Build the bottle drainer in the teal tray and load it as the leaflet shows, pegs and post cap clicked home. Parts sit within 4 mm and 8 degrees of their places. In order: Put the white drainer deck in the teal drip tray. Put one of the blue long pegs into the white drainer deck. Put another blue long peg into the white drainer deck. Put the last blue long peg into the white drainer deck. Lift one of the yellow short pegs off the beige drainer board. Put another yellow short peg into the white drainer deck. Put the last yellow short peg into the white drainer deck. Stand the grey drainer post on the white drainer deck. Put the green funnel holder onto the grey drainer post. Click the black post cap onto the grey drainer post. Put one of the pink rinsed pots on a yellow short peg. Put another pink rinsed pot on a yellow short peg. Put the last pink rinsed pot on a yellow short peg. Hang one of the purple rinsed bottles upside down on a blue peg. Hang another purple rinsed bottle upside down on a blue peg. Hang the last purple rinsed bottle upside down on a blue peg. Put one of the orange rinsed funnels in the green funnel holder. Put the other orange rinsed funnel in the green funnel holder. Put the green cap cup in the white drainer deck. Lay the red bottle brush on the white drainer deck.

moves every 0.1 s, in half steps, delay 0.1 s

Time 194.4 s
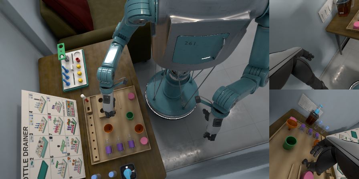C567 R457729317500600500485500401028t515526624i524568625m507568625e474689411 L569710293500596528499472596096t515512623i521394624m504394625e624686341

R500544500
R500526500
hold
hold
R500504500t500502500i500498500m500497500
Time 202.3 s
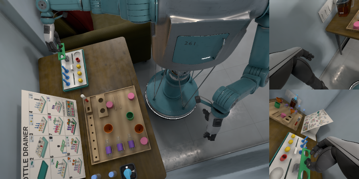C567 R378703403500600493482493402023t515527624i524565626m507566625e449656430 L569710293500596528499472596096t515512623i521394624m504394625e624686341

Rt500505500i500493500m500494500
Rt500504500i500493500m500494500
Rt500504500i500493499m500494500
Rt500504500i500493499m500494500
Rt500504500m500494500
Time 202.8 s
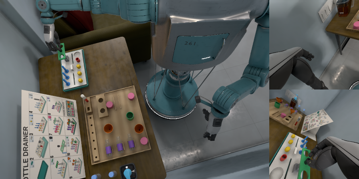C567 R378703403500600493482493402006t515534624i524554626m507557626e449656430 L569710293500596528499472596096t515512623i521394624m504394625e624686341

Rt500505500m500495500
Rt500505500
Rt500505500
R501500496506500501500t500501499m500498499
R500500492512500500500t500505498i499497499m500497498
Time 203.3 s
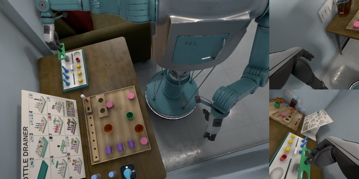C567 R378703403500600493482493402000t516540625i524551625m507551626e449656430 L569710293500596528499472596096t515512623i521394624m504394625e624686341

R499504494512500500500t500509496i498495498m499495497
R498510498t501511496i498495498m499495497
R500514500t500503500i500499500m500499500
R500516500t500503500i500498500m500499500
R500522502t501507498i499496499m500497499
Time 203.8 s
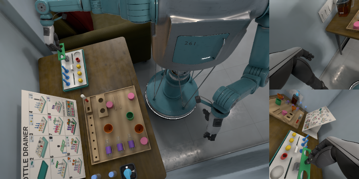C567 R378703402499600500482499402000t515542624i524551626m506550625e449656430 L569710293499596528499472596096t515512623i521394624m504394625e624686341

R500528502t501510496i498494497m499495497
R500530502t500505498i499496498m500495498
Rm500497498
Rt500505498m500496498
Rt500507498
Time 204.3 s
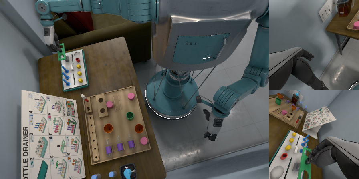C567 R378704402499600500482499402000t516543623i524550625m507550625e449656430 L569710293499596528499472596096t515512623i521394624m504394625e624686342

hold
R500518502t500509497i498494498m499495497
R498504500
R498494500
R500482500
R500482500
hold
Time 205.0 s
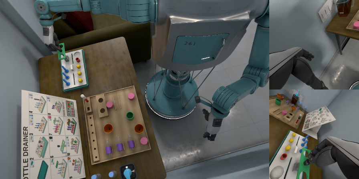C567 R378701402499600500482500402000t515543623i524550625m506550624e449655431 L569710293500596528499472596096t515512623i521394624m504394625e624686341

hold
R500500500
hold
Rt501508497i498496498m500496498
Rt500501500i499499499m500499500
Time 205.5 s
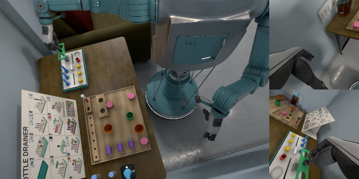C567 R378701402499600500482500402000t515543623i524550625m506550624e449655431 L569710293500596528499472596096t515512623i521394624m504394625e624686341

hold
Ri500499500
R508486491t500497500i501503501m500503501
R519466479500498500500t500485501i502514502m500516502
R541472458500494502500t500475501i501525501m501524501
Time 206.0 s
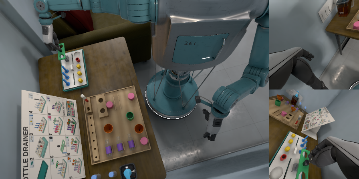C567 R379699400499600500482500402000t515541624i524552626m506552625e450655432 L569710293500596528499472596096t515512623i521394624m504394625e624686341

R565492432499490504500t500476500i500522499m500523499
R580512419499484504500i499516499m500516499
R585520415499478506500
R583526415499478506500i499504500
R583530415499480506500
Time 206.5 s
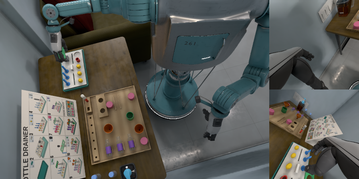C567 R397699382494600500496500400048t515515624i524578626m507579625e462664435 L569710293500596528499472596096t515512623i521394624m504394625e624686341

R583532415499482504500
R583532415497484504500
R581532417497484504500
R581532417499484504500
R581532417499484504500
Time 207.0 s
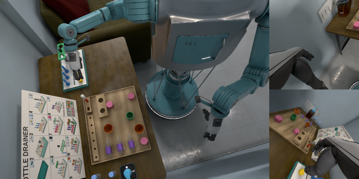C567 R419708359490599498511499401050t515514624i524579626m507579626e468672432 L569710293500596528499472596096t515512623i521394624m504394625e624686341

R583534417499482506500
R580536419499480506500
R580538421498476508500
R575542426499480506500
R567546432500490502500
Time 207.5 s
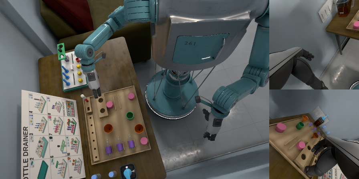C567 R441718337484599496529500404050t515514624i524579626m507579626e469680423 L569710293500596528499472596096t515512623i521394624m504394625e624686341

R549546449500494500500
R531542468498496502500
R515530485498496502500
hold
hold
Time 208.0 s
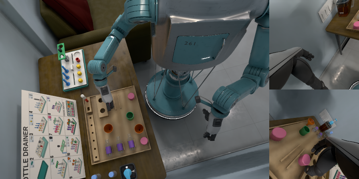C567 R450727327483598494534500406050t515514624i524579626m507579626e472685418 L569710293500596528499472596096t515512623i521394624m504394625e624686341

hold
hold
R500516502
R502532502502500498500e513508497
R502534502
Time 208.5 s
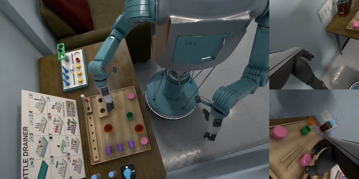C567 R450731328484598494534500406050t515514624i524579626m507579626e473686418 L569710293500596528499472596096t515512623i521394624m504394625e624686341

R500528500
R500518500
hold
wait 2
Rt500506501i500494500m500495500
hold
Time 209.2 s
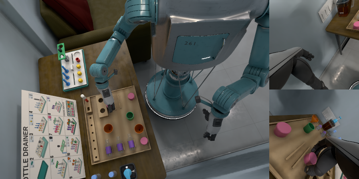C567 R450735328484599495534501406050t515514624i524579626m507579626e474686417 L569710293500596528499472596096t515512623i521394624m504394625e624686341

Rt500505500i500494499m500495500
Rt500505500i500493500m500495500
Rt500505500i500494500m500495500
Ri500495500m500495500
Rt500499500i500499500m500494500
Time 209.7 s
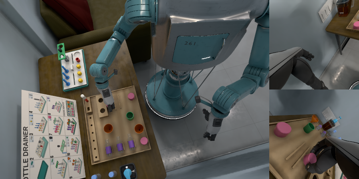C567 R450735328484599495534501406034t515522625i524570626m507571626e474686417 L569710293500596528499472596096t515512623i521394624m504394625e624686341

Rt500502499i500497499m500499499
Rt500507498i500495499m500498499
Rt501511498
R500492500m500498499
R500476500i499495499m500497499
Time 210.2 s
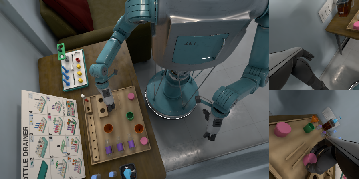C567 R450735328484599495534501406032t515522624i524569626m507570625e474686418 L569710293500596528499472596096t515512623i521394624m504394625e624686341

R500466500i499494499
R500462500
R493460507
R481456521500496500500
R464458544500492500500e477470530
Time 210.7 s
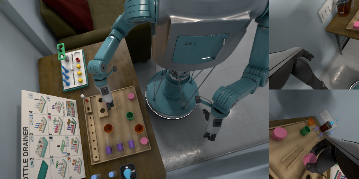C567 R449725329484599495534501406032t515523624i524569626m507570625e470683420 L569710293500596528499472596096t515512623i521394624m504394625e624686341

R443464568500486500500e479458545
R429472585500480500500e476448548
R424480592500474500500e473446543
R421486594500472500500e475454532
R422490592500474500500
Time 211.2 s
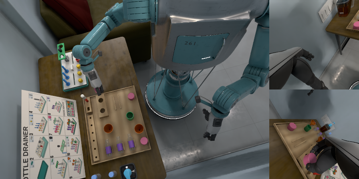C567 R433717349485599492550500414032t515523624i524569626m507570625e464671431 L569710293500596528499472596096t515512623i521394624m504394625e624686341

R422492592500476500500
R421494594502476500500
R421498594502474500500
R421502594502470500500
R426508589502472500500
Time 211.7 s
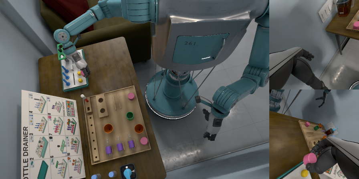C567 R412715374488599488569500428032t515523624i524569626m507570625e455662432 L569710293499596528499472596096t515512623i521394624m504394625e624686341

R435516578502482500500
R451524559502492500500
R472532535502494500500
R489530516
R497516505
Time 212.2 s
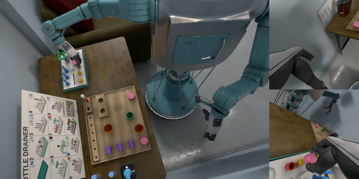C567 R399721389490599486578499437032t515523624i524569626m507570625e447659426 L569710293500596528499472596096t515512623i521394624m504394625e624686341

hold
R500500500
hold
R498504498502500498500
R499510496503500495500
R499514496504500493500
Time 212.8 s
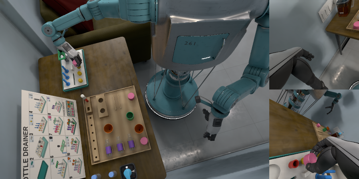C567 R398722389491599488578500437032t515523624i524569626m507570625e446659425 L569710293500596528499472596096t515512623i521394624m504394625e624686341

R500516498
R500520500
R500524500
R500524500
R500516500
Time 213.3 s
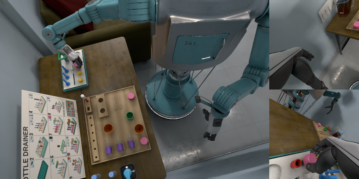C567 R398728389493599489578498437032t515523624i524569626m507570625e445661421 L569710293500596528499472596096t515512623i521394624m504394625e624686341

R500508500
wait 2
Rt501507499i499495499
Rt500502500i500498500m500499500
Rt500499500i500501500m500501500
Rt500499500i500501500m500502500
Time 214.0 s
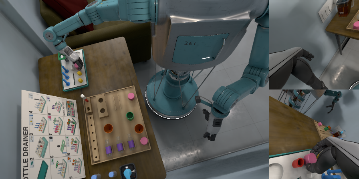C567 R398729389493599489578498437033t515522625i525570626m507570625e445661421 L569710293500596528499472596096t515512623i521394624m504394625e624686341

Rt500498500i500502500m500502500
Rt500498500i500503500m500503500
Rt500495500i500507500m500505500
Rt500495500i500507500m500506500
Ri499505499
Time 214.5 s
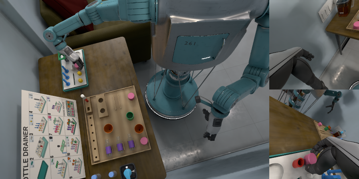C567 R398729389493599489578498437044t515517625i525576626m507576625e445661421 L569710293500596528499472596096t515512623i521394624m504394625e624686341

hold
hold
hold
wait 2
R503476496t500499500i500501500m500502500
R510452490502498500500
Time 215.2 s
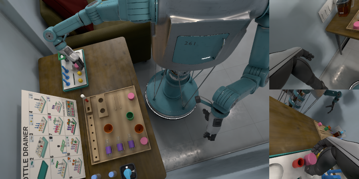C567 R398728389493599489578498437048t515515625i524579625m507578625e445661422 L569710293500596528499472596096t515512623i521394624m504394625e624686341

R534448462502496500500
R559460433502494498500
R575476413505488497500
R581488404509480496500
R581496402509478496500e488506481
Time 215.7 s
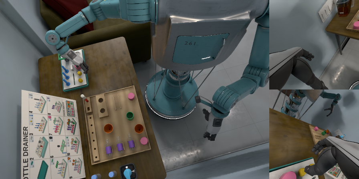C567 R414718372495600494584501445050t515515625i524579625m507580625e449662426 L569710293500596528499472596096t515512623i521394624m504394625e624686341

R581500402507482495500
R583502403507484497500
R584502401507484497500
R584502401505486497500
R583502403505486497500
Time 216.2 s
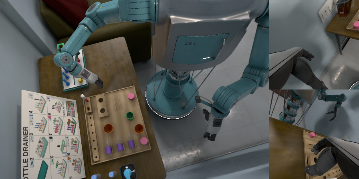C567 R436719346498600500591502459050t515515625i524579625m507580625e444665416 L569710293500596528499472596096t515512623i521394624m504394625e624686341

R583504405505486497500
R581504402505486497500
R581502402505486497500
R581502402505486497500
R581502402505486497500
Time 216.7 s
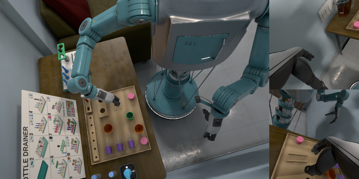C567 R459719321499600506596502471050t515515625i524579625m507580625e437668392 L569710293500596528499472596096t515512623i521394624m504394625e624686341

R582502401507486497500
R582504401507486497500e540536377
R582504401507484497500
R583506403509480496500
R583510405509478496500
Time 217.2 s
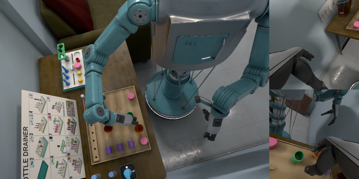C567 R481721296501599514599501486050t515515625i524579625m507580625e448675358 L569710293500596528499472596096t515512623i521394624m504394625e624686341

R578516410505484497500
R570520420502492500500
R549528443500496500500
R530532465500496500500
R513522484
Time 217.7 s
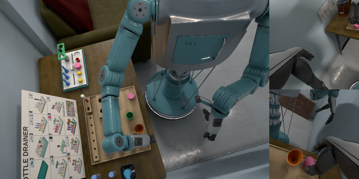C567 R497727278500598518600500496050t515515625i524579625m507580625e466674336 L569710293500596528499472596096t515512623i521394624m504394625e624686341

hold
hold
hold
R498516498
R498530498498500498500
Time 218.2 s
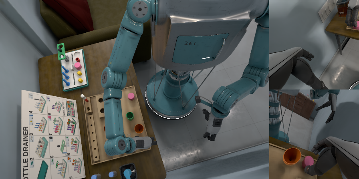C567 R497729277500598518600501496050t515515625i524579625m507580625e467674335 L569710293500596528499472596096t515512623i521394624m504394625e624686341

R500532500
R500526500
R500516500
hold
hold
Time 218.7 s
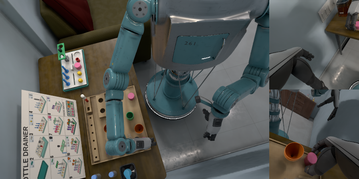C567 R497735277501599517600500496050t515515625i524579625m507580625e469674335 L569710293500596528499472596096t515512623i521394624m504394625e624686341

hold
Rt500506500i500495500m500495500
hold
Ri500495500m500495500
Rt500505500i500495500m500495500
Rt500504500i500496500m500495500
